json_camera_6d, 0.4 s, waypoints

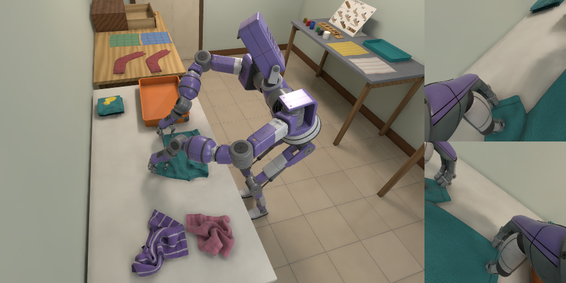R -256 -31 1438, -5 71 71, -96 17 -24, 29, tips 15 25 125, 21 69 126, 4 69 126, -12 70 122. L -263 132 1277, -5 70 71, 100 2 5, 29, tips 15 -25 124, 21 -69 125, 4 -69 125, -12 -70 122. Base. Camera 1034, 5 -70 -71
{"right": {"position": [-0.256, -0.031, 1.438], "rotation": [0.285, 0.688, -0.668, -0.957, 0.168, -0.236], "gripper": 0.029, "thumb": [0.015, 0.025, 0.125], "index": [0.021, 0.069, 0.126], "middle": [0.004, 0.069, 0.126], "ring": [-0.012, 0.070, 0.122]}, "left": {"position": [-0.263, 0.132, 1.277], "rotation": [-0.026, -0.712, 0.702, 0.998, 0.016, 0.053], "gripper": 0.029, "thumb": [0.015, -0.025, 0.124], "index": [0.021, -0.069, 0.125], "middle": [0.004, -0.069, 0.125], "ring": [-0.012, -0.070, 0.122]}, "base": [0.000, 0.000, 0.000]}

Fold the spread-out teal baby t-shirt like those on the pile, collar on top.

{"right": {"position": [-0.256, -0.029, 1.440], "rotation": [0.285, 0.688, -0.667, -0.957, 0.168, -0.236], "gripper": 0.029, "thumb": [0.015, 0.025, 0.125], "index": [0.021, 0.069, 0.126], "middle": [0.004, 0.069, 0.126], "ring": [-0.012, 0.070, 0.122]}, "left": {"position": [-0.263, 0.135, 1.279], "rotation": [-0.026, -0.712, 0.702, 0.998, 0.016, 0.053], "gripper": 0.029, "thumb": [0.015, -0.025, 0.124], "index": [0.021, -0.069, 0.125], "middle": [0.004, -0.069, 0.125], "ring": [-0.012, -0.069, 0.122]}, "base": [0.000, 0.000, 0.000]}
